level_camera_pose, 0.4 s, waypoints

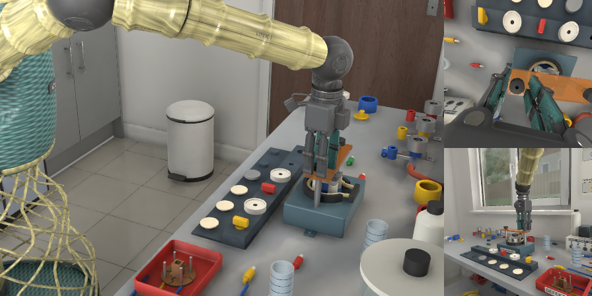R 214 586 1111, 0 100 0, 56 0 83, 36. Camera 747, 0 45 90, 100 -1 0
R554647528500600500556500583036

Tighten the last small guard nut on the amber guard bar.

R554646528501600500549500587017
